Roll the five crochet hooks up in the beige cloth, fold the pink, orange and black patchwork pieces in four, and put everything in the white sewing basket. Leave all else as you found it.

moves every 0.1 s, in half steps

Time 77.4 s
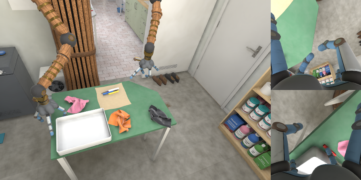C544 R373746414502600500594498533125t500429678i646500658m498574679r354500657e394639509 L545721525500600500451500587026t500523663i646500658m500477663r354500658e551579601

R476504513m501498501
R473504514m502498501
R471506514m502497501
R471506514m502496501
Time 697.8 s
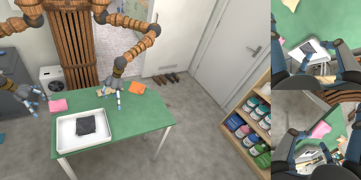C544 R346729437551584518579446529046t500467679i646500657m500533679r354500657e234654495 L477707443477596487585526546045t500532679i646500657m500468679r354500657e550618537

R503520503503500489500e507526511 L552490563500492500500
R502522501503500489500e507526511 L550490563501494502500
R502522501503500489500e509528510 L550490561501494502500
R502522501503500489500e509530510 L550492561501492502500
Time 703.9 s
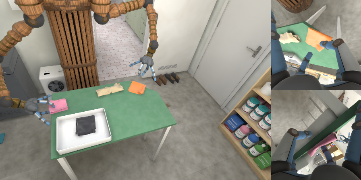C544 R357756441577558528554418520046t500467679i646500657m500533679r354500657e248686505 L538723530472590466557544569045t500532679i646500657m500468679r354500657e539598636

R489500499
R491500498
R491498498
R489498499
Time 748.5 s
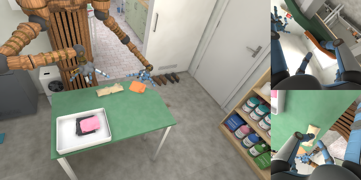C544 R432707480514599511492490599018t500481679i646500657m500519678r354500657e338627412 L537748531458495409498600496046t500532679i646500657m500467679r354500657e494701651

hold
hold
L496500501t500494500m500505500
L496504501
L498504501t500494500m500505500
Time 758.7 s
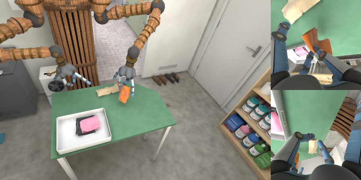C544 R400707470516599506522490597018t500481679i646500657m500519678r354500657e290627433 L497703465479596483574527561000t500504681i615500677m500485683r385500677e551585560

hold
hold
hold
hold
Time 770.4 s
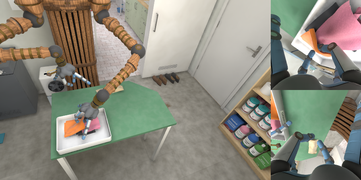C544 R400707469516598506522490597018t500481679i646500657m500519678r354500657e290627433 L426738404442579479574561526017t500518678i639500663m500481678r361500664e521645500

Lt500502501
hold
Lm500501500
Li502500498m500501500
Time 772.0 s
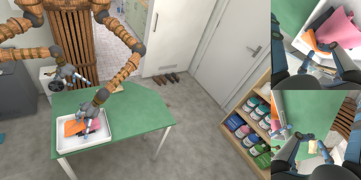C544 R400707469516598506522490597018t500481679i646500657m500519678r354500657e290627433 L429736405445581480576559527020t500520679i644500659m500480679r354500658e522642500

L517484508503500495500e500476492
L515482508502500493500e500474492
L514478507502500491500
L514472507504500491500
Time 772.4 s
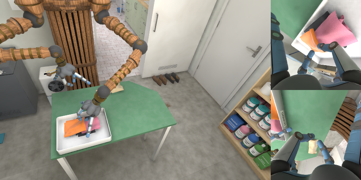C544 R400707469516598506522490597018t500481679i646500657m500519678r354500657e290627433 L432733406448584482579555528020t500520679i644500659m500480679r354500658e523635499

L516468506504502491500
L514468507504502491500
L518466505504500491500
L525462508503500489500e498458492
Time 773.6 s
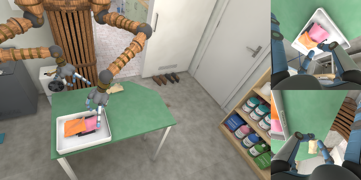C544 R400707469516598506522490597018t500481679i646500657m500519678r354500657e290627433 L452710411470595489590532528020t500520679i644500659m500480679r354500658e527607502

L507490504501500498500
hold
hold
hold
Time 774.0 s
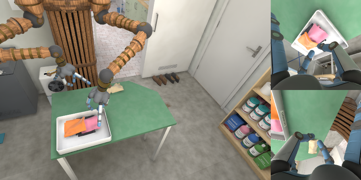C544 R400707469516598506522490597018t500481679i646500657m500519678r354500657e290627433 L453708411471595490591531528020t500520679i644500659m500480679r354500658e527606502

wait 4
L498500501
hold
hold
hold
Rt500494500m500506501 L506496509500502500500t500506500m500494500
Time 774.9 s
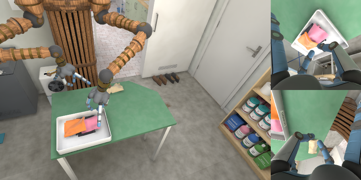C544 R400707469516598506522490597018t500481679i646500657m500519678r354500657e290627433 L453708411471595490591531528020t500520679i644500659m500480679r354500658e527606502

Rt500488500m500511501 L516494514498506499500t500511500m500489500
R501500504t500484500m500516500 L529494523497510497500t500516500m500484500
R502500506498498501500t500482500m500518500 L538492533497514497500t500517500m500482501e521492525
Rt500482500m500519500 L548490541497518497500t500518500m500481501
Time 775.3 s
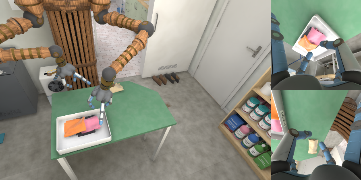C544 R400707470516598506522490597043t500468679i646500657m500531679r354500657e291627433 L458707415472596490593529523044t500533679i644500659m500469678r354500658e531605506

R501500504499498502500t500482500m500520500 L556488545497522495500t500518500m500481500
Rt500485500m500517500 L560490546496522493500t500517500m500482500e529496540
R503500503498498501500 L558488546496522493500e528488542
R501500504498498501500 L556488547497522495500e529490546
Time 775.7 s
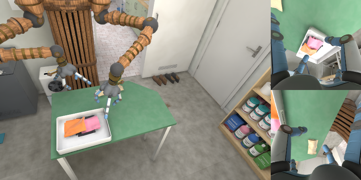C544 R401707470515599505520492598089t500445679i646500657m500554679r354500657e292626432 L472705425475597491597525505091t500556679i644500659m500445679r354500658e538602517

R501500504501498502500 L558488546497522495500e527494545
R501500504501498502500 L558490546498520494500e524494543
R501500504498498501500 L556490547498520492500e522492544
R501502504498498501500 L555492549496522493500e523496548
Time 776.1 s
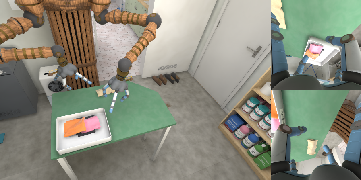C544 R401707470514599505519492598092t500444679i646500657m500556679r354500657e294626432 L483703434478597493597522490095t500558679i644500659m500443679r354500658e544599529

R501502504499496502500 L550494553497524495500e521496548
R501502504499496502500 L542498557498524494500e518494545
R501502504499496502500 L534502563498526494500e519498549
R503504505499496502500 L526504567498528494500e517498547
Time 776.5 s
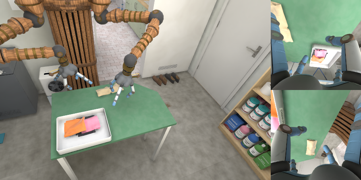C544 R402708471512599505516493598092t500444679i646500657m500556679r354500657e297626431 L494703448481598494594516469095t500558679i644500659m500443679r354500658e549597541

R503504505499494502500 L523506570498528494500e515496550
R503504505499494502500 L521508571498528494500e513494548
R503504505499496502500 L521510571497528495500
R503504505498494501500 L519510571497528495500
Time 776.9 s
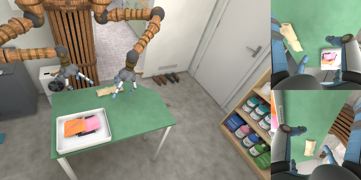C544 R403709472510599504513495599092t500444679i646500657m500556679r354500657e300626430 L499704461484599495587512451095t500558679i644500659m500443679r354500658e553596554

R503504505498494501500 L519508571498528494500
R503504505499494502500 L519508571498528494500e508494552
R503504503499494502500 L519508571498528494500e506490552
R505504503497494503500 L519508571498528494500e504492553
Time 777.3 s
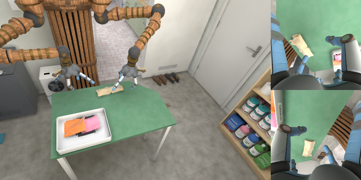C544 R404710472508600503508496600092t500444679i646500657m500556679r354500657e304625429 L505707478487599496573506432095t500558679i644500659m500443679r354500658e555594567

R505506505497494503500 L517510570498528494500e501492549
R510508508499494502500 L509514564498530494500e500496539
R517512510499492502500 L499516556500530494500e501500527
R527516509499490502500 L486522549500530494500e501502510
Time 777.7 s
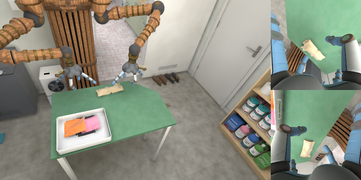C544 R407713474506600502503498600092t500444679i646500657m500556679r354500657e310626427 L507710493491600497555503417095t500558679i644500659m500443679r354500658e555593578

R534520511499490502500 L478526543500532494500
R537520515497490505500 L472528541502532493500
R540522516497488505500 L469530537502532491500
R542522516497488503500 L469530537500530492500
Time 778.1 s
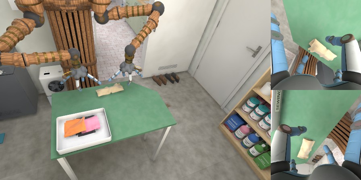C544 R415717476502600501494499600092t500444679i646500657m500556679r354500657e324628426 L502717501496600499533501406095t500558679i644500659m500443679r354500658e555594577

R540522516499488502500 L468528536500528494500
R537522515499490502500 L470526529501524496500
R537522513498494501500 L477526521501518496500
R537522515498496501500e553514504 L482526511501510498500
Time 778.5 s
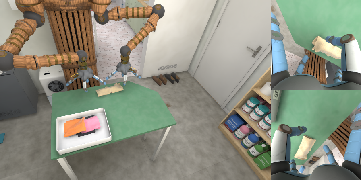C544 R424723479500600500487500599092t500444679i646500657m500556679r354500657e337632426 L497723508500600500516500401095t500558679i644500659m500443679r354500658e556598574

R537524515e547514504 L485524504
R539524514e545516506 L488522501
R537522515 L490520501500500500500
R535522515 L490520501
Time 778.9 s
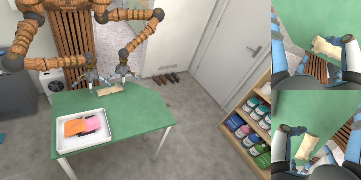C544 R432727482499600500486500599092t500444679i646500657m500556679r354500657e348635427 L495728508500600500514500401095t500558679i644500659m500443679r354500658e556603571

R535524513 L488520501
R537524513 L487520499
R537524515 L489522499
R533520514 L490520501
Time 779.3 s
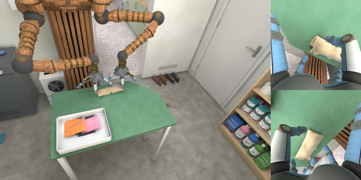C544 R441733485499600500486500599092t500444679i646500657m500556679r354500657e357640430 L493733507500600500514500401095t500558679i644500659m500443679r354500658e557609568

R526516512 L490516501
R519512509 L492510500
R510508506 L496504499
R503502503
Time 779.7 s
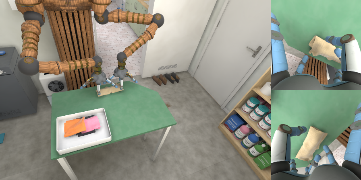C544 R447737487499600500486500599092t500444679i646500657m500556679r354500657e362643432 L492737507500600500514500401095t500558679i644500659m500443679r354500658e557612567

L496500501
hold
hold
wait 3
R496498501 L496498499
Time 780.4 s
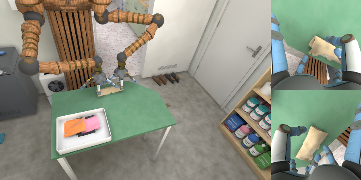C544 R447737487500600500486500599092t500444679i646500657m500556679r354500657e362643432 L491737507500600500514500401095t500558679i644500659m500443679r354500658e557612567

hold
hold
hold
R496502501 L499500502
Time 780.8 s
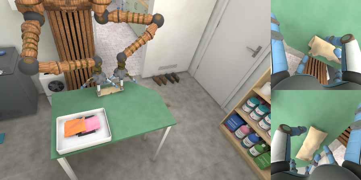C544 R447737487500600500486500599092t500444679i646500657m500556679r354500657e362643432 L491737507500600500514500401095t500558679i644500659m500443679r354500658e557612566

R496504501 L499504502
R498510501 L498510501
R498514501e502504501 L498514501
R498518501e502506501 L498516501
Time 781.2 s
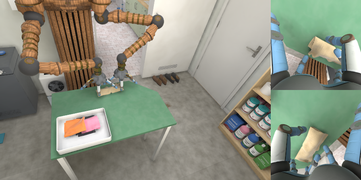C544 R447740487500600500486500599092t500444679i646500657m500556679r354500657e362643432 L491740507500600500514500401095t500558679i644500659m500443679r354500658e557614566

R498520501e501510502 L499518502
R497520503e499512502 L499520502
R497520503e499512502 L498520501
R496522501e501514504 L498522501
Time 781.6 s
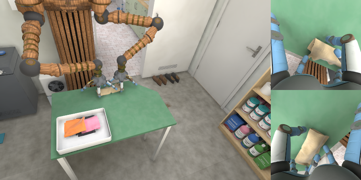C544 R447744487500600500486500599092t500444679i646500657m500556679r354500657e362646433 L492744507500600500514500401095t500558679i644500659m500443679r354500658e557618566

R496522501e501514504 L499520502
R498518501 L499518502
R498514501 L498516501
R496510501 L498510501
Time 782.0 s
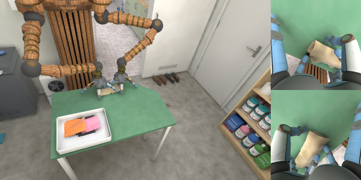C544 R447748487500600500486500599092t500444679i646500657m500556679r354500657e362648433 L492748507500600500514500401095t500558679i644500659m500443679r354500658e557622565

R496506501 L498504501
L499502502
hold
Lm500499500
L498502501
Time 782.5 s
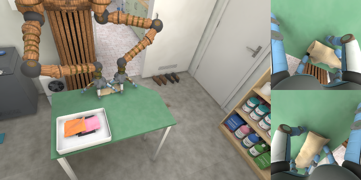C544 R446749487500600500486500599092t500444679i646500657m500556678r354500657e362649434 L492749507500600500514500401096t500558679i644500659m500443679r354500658e557622565

Rt500503500m500498501 Lt500497500i502500498m500502500
Rt500509500m500492501 Lt500491500m500508500
Rt500512500m500489501 Lt500488500m500512500
R498502501t500512500m500488500 Lt500488500m500511500
Rt500513500m500487500 Lt500488500m500511500
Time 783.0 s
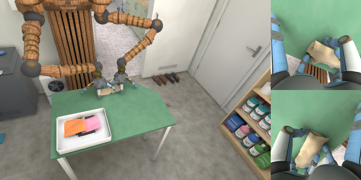C544 R446749487500600500486500599071t500456679i646500657m500546679r354500657e362649434 L492749507500600500514500401076t500548679i643500660m500452679r354500658e557622565

Rt500512500m500488500 Lt500488500m500511500
Rt500512500m500488500 Lt500488500m500511500
Rt500513500m500488500 Lt500488500m500511500
Rt500506500m500488500 Lt500488500m500511500
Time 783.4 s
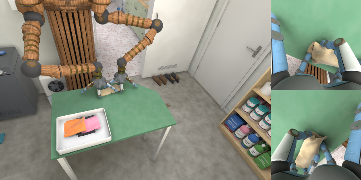C544 R447749487500600500486500599042t500471679i646500657m500532679r354500657e362649434 L492749507500600500514500401050t500534679i643500660m500464679r354500658e557622565

Rt500506500m500495500 Lt500495500m500512500
Rm500495500 Lt500495500m500505500
Rt500507497i499500501m500494497r502500502 Lm500505500
Rt500512494i495500504m500485492r507500506 Lt500495498m500504498
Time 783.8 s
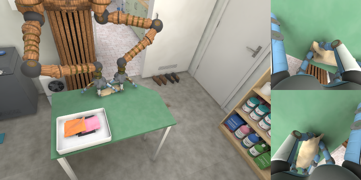C544 R446749487500600500486500599028t500477679i646500657m500524678r354500658e362649434 L492749507500600500514500401034t500526679i643500660m500472679r354500658e557622565

Rt500514493i492500507m500481490 Lt500490496i499500500m500513494r503500503
Rt500509496i492500507m500487494r508500506 Lt500485492i495500504m500520489r508500506
Ri492500506m500495498r508500506 Li492500506m500518490r510500508
Rt500500501i492500506m500500501r508500506 Lt500493497i494500505m500510495
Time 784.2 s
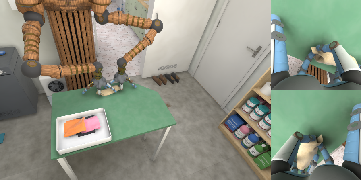C544 R447749487500600500486500599004t500487674i638500665m500511672r363500665e362649434 L492749507500600500514500401004t500513673i635500667m500489670r361500664e557622565

Rt500499501i492500506m500503502r508500505 Lt500500501i496500503m500501501r508500506
Rt500497502i492500505m500505503r508500505 Lt500502502i498500501m500497503r508500505
Rt500497502i496500503m500506504r508500505 Lt500503502m500496503r508500505
Rt500497502i502500499m500505503 Lt500503503m500495504r508500505
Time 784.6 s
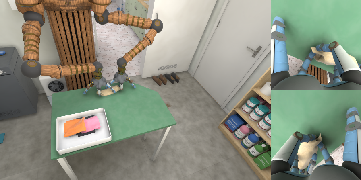C544 R446749487500600500486500599010t500485676i629500671m500515674r371500670e362649434 L492749507500600500514500401006t500514674i630500670m500488672r369500669e557622565

Rt500497502i503500497m500504503r499500500 Li497500501m500495504r508500505
Ri507500494r495500497 Lt500502502i498500501m500495503r505500502
Ri508500494m500502501r492500495 Li500500499m500497502r498500499
Ri511500492r492500494 Li503500498m500498501r493500496
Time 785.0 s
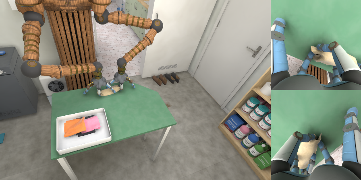C544 R446749487500600500486500599016t500483677i630500671m500519677r371500671e362649434 L492749507500600500514500401015t500517677i627500671m500483676r377500673e557622565

Ri510500492m500501501r492500494 Lt500502501i506500496m500498501r490500494
Ri507500494m500501501r494500495 Li507500495m500498501r491500494
Rt500499501i505500496r495500496 Li507500495r492500494
Rm500501500r496500497 Li507500495r494500495
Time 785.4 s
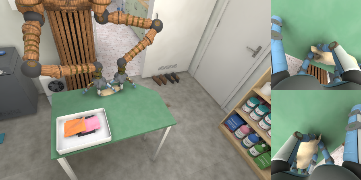C544 R446749487500600500486500599018t500483678i638500665m500520678r362500664e362649434 L492749507500600500514500401017t500517677i634500666m500480677r365500666e557622565

Ri506500495r497500498 Lm500499501r495500496
Li504500497r496500497
Rr499500499 Lt500502501i503500498
Rr499500499 Lr498500499
Li502500499r499500499
hold
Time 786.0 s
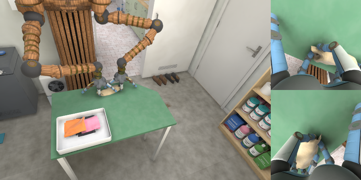C544 R446749487500600500486500599018t500483678i643500660m500521678r359500661e362649434 L492749507500600500514500401018t500518677i642500661m500480678r358500661e557622565

Ri501500499 Lr500500499
Li501500498r499500499
hold
hold
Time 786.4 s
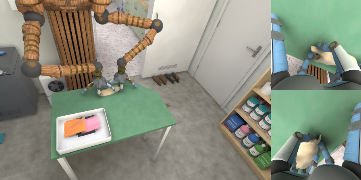C544 R446749487500600500486500599018t500483678i642500661m500521678r358500661e362649434 L492749507500600500514500401018t500518677i641500662m500480678r358500661e557622565

hold
hold
Rt500502499m500495498 Lt500498499m500503498
Rt500507496i499500501m500488494r504500504 Lt500493497i503500498m500511495r505500504
Rt500512494i496500504m500481490r507500505 Lt500488494i499500501m500518490r508500506
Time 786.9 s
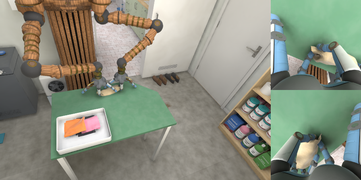C544 R446749487500600500486500599012t500485677i642500662m500517676r358500661e362649434 L492749507500600500514500401013t500516677i638500664m500483676r359500661e557622565

Rt500511494i492500506m500484490r508500506 Lt500489494i496500503m500516490r508500506
Ri492500506m500489494r508500506 Lt500492496i493500505m500512493r508500506
Rt500507496i492500506m500489494r508500505 Li493500505r508500505
Ri492500505r508500505 Lt500493496i493500504r508500505
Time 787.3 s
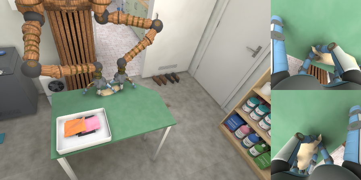C544 R446749487500600500486500599002t500489675i634500667m500511673r367500668e362649434 L492749507500600500514500401002t500511675i634500668m500489673r367500668e557622565

Ri494500504r508500505 Li493500504r508500505
Rt500508496m500489493r508500505 Lt500492496i493500504m500512493r508500505
R499498502i496500502r508500504 L498496501i492500504r509500505
Rr505500503 Li493500504
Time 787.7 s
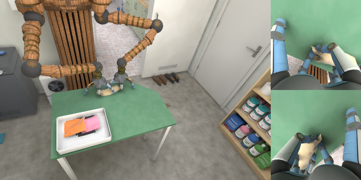C544 R447749487500600500486500599002t500489675i627500672m500511674r377500674e362649434 L492749507500600500514500401002t500511675i625500673m500489674r377500674e557622565

R496496501t500508495m500488493r504500502 Lt500492495i494500503r506500503
Ri496500502r504500502 L499498502i495500502m500513492r505501502
Ri496500502r503500501 Lr505501502
Ri496500502r503500501 Li497500501r505501502
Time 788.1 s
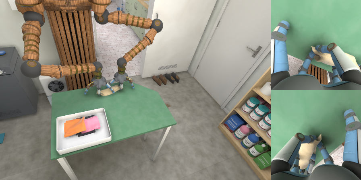C544 R446749487500600500486500599002t500490675i622500675m500511674r380499675e362649434 L492749507500600500514500401002t500511675i617500676m500489674r380499675e557622565

Ri496500501r503501501 Li498500501
Ri497500501r505501502 L498498501
Ri497500501
Ri498500501
Ri498500501
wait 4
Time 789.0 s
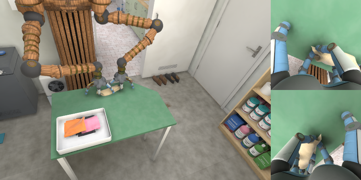C544 R446749487500600500487500599002t500490675i616500677m500511674r381499675e362649434 L492749507500600500514500401002t500511675i615500677m500489674r381499675e557622565

R499496502 L499496502
R499494502 L499494502
R496492501 L498492501
R496490501 L498490501
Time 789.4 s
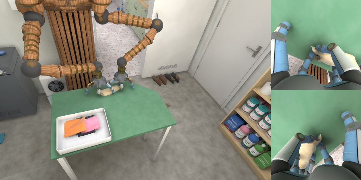C544 R447748487500600500486500599002t500490675i616500677m500511674r382499676e362648433 L492748507500600500514500401002t500511675i615500677m500489674r381499675e557621565

R496488501 L498488501
R498488501 L498488501
R498488501 L499488502
R498486501 L499486502
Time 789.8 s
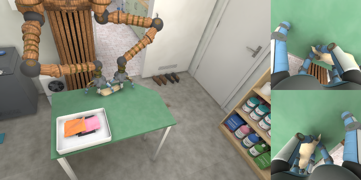C544 R446746487500600500486500599001t500490675i616500677m500511674r384500677e362647433 L492746507500600500514500401002t500511675i615500677m500489674r383499676e557619566

R498486501 L496486501
R498486501 L496486501
R498488501 L498488501
R496490501 L498490501
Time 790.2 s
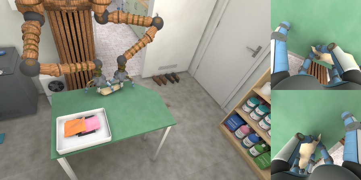C544 R447743487500600500486500599001t500490675i616500677m500511674r384500677e362646433 L492743507500600500514500401002t500511675i615500677m500489674r384500677e557617566

R497494503 L496492501
R499496502
hold
L499498502
hold
